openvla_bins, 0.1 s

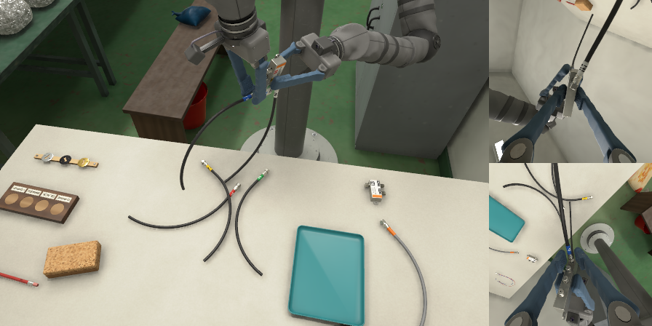R 18 -147 738, 16 52 84, -65 -58 49, 18. L 58 -178 730, -76 44 -48, 60 76 -26, 16. Camera 753, -4 -62 -78

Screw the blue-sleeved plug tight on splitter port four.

128 128 128 128 128 128 37 128 128 128 128 128 128 0
